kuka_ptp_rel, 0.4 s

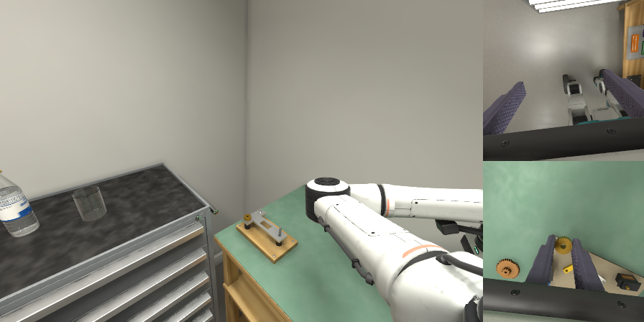R joints 73 31 96 120 101 99 -168, 42 -583 96, -1 -1 -100, 30 -95 0, 27. L joints 125 39 -99 102 -61 98 -117, 409 163 319, 0 0 -100, 0 -100 0, 128. Torso joints 409. Base. Head -40 25. Camera 141 -59 560, 70 -58 -42, -64 -77 0

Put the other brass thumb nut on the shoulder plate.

R: PTP_REL {A1 2.75, A2 -18.45, A3 -6.26, A4 -1.08, A5 -1.02, A6 -0.07, A7 0.47}
R: GRIP(0.0)
